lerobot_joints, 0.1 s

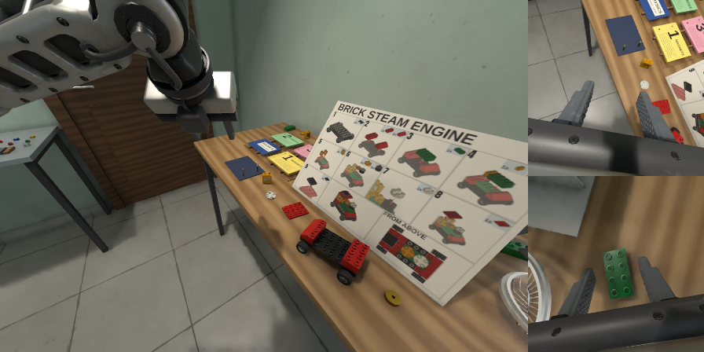R joints 81 78 -86 54 -54 86 -92, 436 -534 788, 24 52 -82, 91 -42 -1, 56. L joints 111 40 -76 120 -103 104 83, 443 144 1007, 64 9 -77, 14 -99 0, 56. Torso joints 242. Base. Camera 128 10 1133, 82 9 -57, 11 -99 0
{"right_j1.pos": 81.1, "right_j2.pos": 77.6, "right_j3.pos": -86.1, "right_j4.pos": 53.9, "right_j5.pos": -53.6, "right_j6.pos": 85.5, "right_j7.pos": -91.8, "right_grip.pos": 51, "left_j1.pos": 110.6, "left_j2.pos": 40.2, "left_j3.pos": -75.7, "left_j4.pos": 120.2, "left_j5.pos": -102.8, "left_j6.pos": 103.6, "left_j7.pos": 83.2, "left_grip.pos": 51, "t1.pos": 241.9, "forward.pos": 0.0, "left.pos": 0.0, "turn_left.pos": 0.0}

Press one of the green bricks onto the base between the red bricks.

{"right_j1.pos": 78.9, "right_j2.pos": 77.7, "right_j3.pos": -86.5, "right_j4.pos": 54.3, "right_j5.pos": -52.4, "right_j6.pos": 83.2, "right_j7.pos": -92.6, "right_grip.pos": 51, "left_j1.pos": 110.6, "left_j2.pos": 40.2, "left_j3.pos": -75.7, "left_j4.pos": 120.2, "left_j5.pos": -102.8, "left_j6.pos": 103.6, "left_j7.pos": 83.2, "left_grip.pos": 51, "t1.pos": 241.9, "forward.pos": 0.0, "left.pos": 0.0, "turn_left.pos": 0.0}
